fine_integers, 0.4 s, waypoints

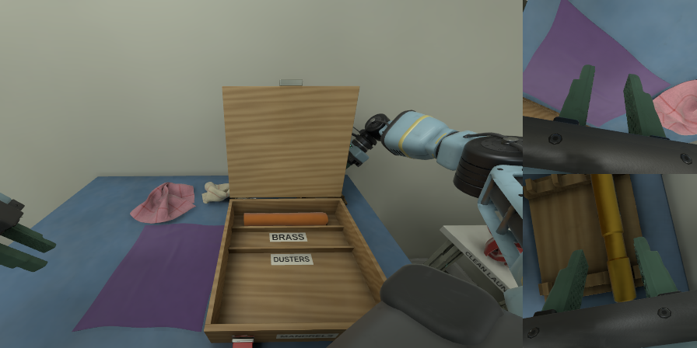R 574 -556 83, 28 51 -82, 88 -47 0, 46. L 553 238 153, 0 -26 -97, 100 -1 0, 30. Base. Head -28 35. Camera 201 -41 461, 72 -38 -57, -47 -88 0
57377,-55630,8341,-23458,-14011,-7465,4594,55285,23802,15296,20966,20674,-2789,3001,0,0,0,-4888,6096

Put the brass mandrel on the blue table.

58944,-53388,6795,-23467,-14007,-7482,4594,55279,23803,15293,20964,20672,-2794,3001,3,12,0,-4885,6097
